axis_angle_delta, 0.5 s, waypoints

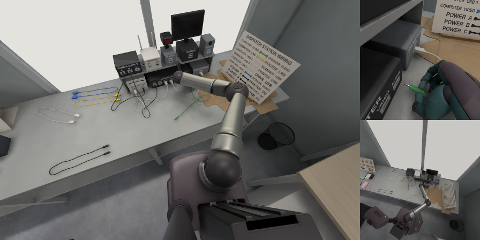R 741 -3 20, 46 10 -88, 21 -98 0, 0, tips 18 35 106, 19 55 108, 7 45 62, -10 43 56, -22 42 51. Base. Head -6 61. Camera 9 146 754, 48 -5 -87, -11 -99 0

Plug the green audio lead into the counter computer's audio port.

position: 1.0 0.1 -0.5; rotation: -0.14 0.04 0.99 3.7; thumb: 0.0 0.6 -0.3; index: 0.1 -0.6 -0.4; middle: 0.0 0.0 0.1; ring: 0.0 0.0 0.0; little: 0.0 0.0 0.0
base: 0.0 0.0 0.0
